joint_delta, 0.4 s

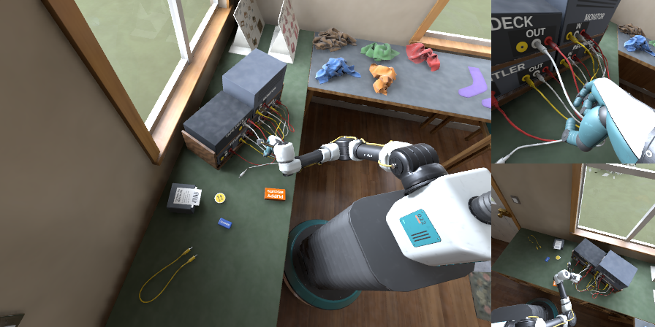R joints -4 41 110 -1 -107 124, 352 -525 108, 29 -14 -95, -41 -91 1, 12, tips 18 28 107, 18 66 108, 6 43 74, -10 40 66, -22 39 59. Torso joints 345. Base. Camera 601 32 1054, -13 -46 -88, -98 20 3

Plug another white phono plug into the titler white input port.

R561345525376545302501i499500500m500500500r500500500l500500500 B500500500
